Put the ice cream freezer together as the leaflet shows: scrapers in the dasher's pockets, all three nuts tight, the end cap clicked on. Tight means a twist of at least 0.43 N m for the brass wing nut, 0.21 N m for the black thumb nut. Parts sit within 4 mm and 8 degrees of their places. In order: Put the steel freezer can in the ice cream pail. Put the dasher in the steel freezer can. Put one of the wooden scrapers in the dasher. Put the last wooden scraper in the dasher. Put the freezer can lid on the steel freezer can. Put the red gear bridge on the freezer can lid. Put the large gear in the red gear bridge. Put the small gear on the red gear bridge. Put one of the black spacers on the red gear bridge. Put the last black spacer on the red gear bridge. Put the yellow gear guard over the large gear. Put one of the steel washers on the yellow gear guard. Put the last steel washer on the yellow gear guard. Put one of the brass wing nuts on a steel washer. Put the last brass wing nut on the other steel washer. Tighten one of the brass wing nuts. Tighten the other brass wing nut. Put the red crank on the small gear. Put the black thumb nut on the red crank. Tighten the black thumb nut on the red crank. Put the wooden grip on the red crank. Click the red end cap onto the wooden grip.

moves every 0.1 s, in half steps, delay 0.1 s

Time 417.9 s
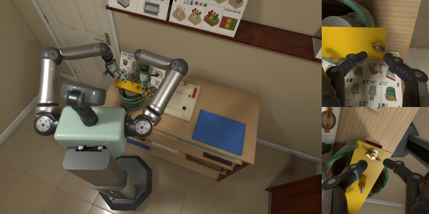C558 R485762459501599490512490401026t500477644i523602629m500521646r477602629e532668414 L427761480509599495411510544027t500523645i523397629m500478647r477398629e368666430

Lt500508503i500504504m500493503r500504503
Lt500525505i500513509m500476504r500512509
Lt500538504i500518513m500463503r500519513
Lt500543499i500524514m500456498r500524514
Lt500532496m500468496
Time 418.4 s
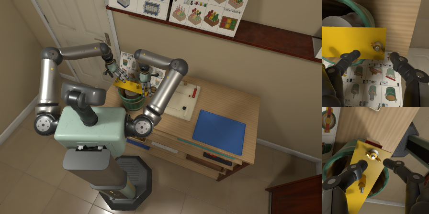C558 R485762459501599490512490401026t500477644i523602629m500521646r477602629e532668414 L427761480509599495411510544078t500548651i523411639m500452651r477411639e368666430

Lt500521495r500511505
Lt500512496i500505502
Lm500497499
L494498494t500501498i500503500m500500499r500502500
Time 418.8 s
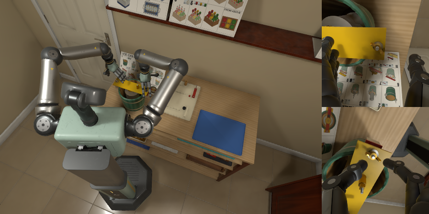C558 R485762459501599490512490401026t500477644i523602629m500521646r477602629e532668414 L427761480509599495411510544126t500573646i523425647m500427647r477426647e368666430

L470502484t500496499i500506500m500504499r500505500
L442506473502500502500t500492500i500508500m500508500r500508500
R496496496 L418510465t500491500i500510500m500510500r500510500
L404514463502500502500t500490500i500510500m500510500r500511500
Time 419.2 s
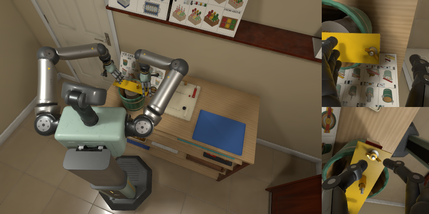C558 R485762459501599490512490401026t500477644i523602629m500521646r477602629e532668414 L418762477508600496411509544119t500569646i523433647m500433647r477433647e356664428

L400516465502500504500t500492500i500511500m500511500r500511500
L400518469t500493499i500511499m500511499r500511499
L400524473500500504500t500494500i500511500m500511500r500511500e418524483
L402526475500500504500t500494499i500511500m500511500r500511500e416542485
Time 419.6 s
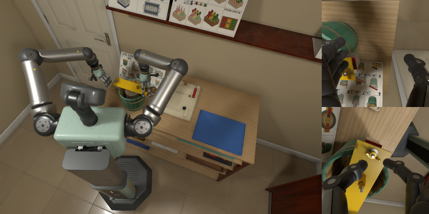C558 R484762459501599490512490401026t500477644i523602629m500521646r477602629e532668414 L396766470506600497410507544096t500560646i523446647m500446647r477446647e337666423

L400530477500500504500t500493499i500511500m500511500r500511500e422538481
L402532481502500504500t500492499i500512500m500512500r500512500e430536477
L402536483502500504500t500491500i500512500m500512500r500512500e434542477
L404540483500500504500t500490500i500512500m500512500r500512500
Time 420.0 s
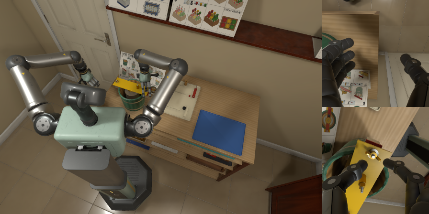C558 R484762459501599490512490401026t500477644i523602629m500521646r477602629e532668414 L375773466504600499410504544075t500552645i523459647m500459647r477459647e319675418

L406542485502500504500t500490500i500511500m500511500r500511500
L410546487502500504500t500490500i500505500m500505500r500505500e450546475
L416548487502498504500t500490500i500504500m500504500r500504500e456548477
L426544489502498504500t500489500
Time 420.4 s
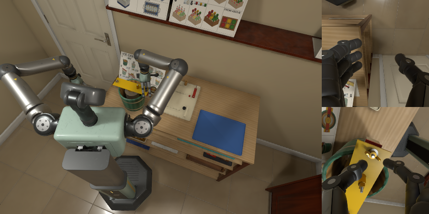C558 R484762459501599490512490401026t500477644i523602629m500521646r477602629e532668414 L354783464502600499410502544054t500542645i523470647m500470647r477470647e307684410

L452530493t500492500i500501500m500501500r500501500
L476516494t500497500i500503500m500503500r500503500
L492504496500500502500t500499500i500501500m500501500r500501500
Lt500496500
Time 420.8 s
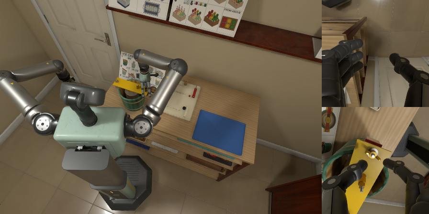C558 R484762459501599490512490401026t500477644i523602629m500521646r477602629e532668414 L344790462501600500410501544045t500534645i523472647m500472647r477472647e304687408

L502498498t500497500i500501500m500501500r500501500
Lt500495499i500502499m500502499r500502499
Lt500498500i500499500m500499500r500499500
Lt500498500i500499500m500499500r500499500
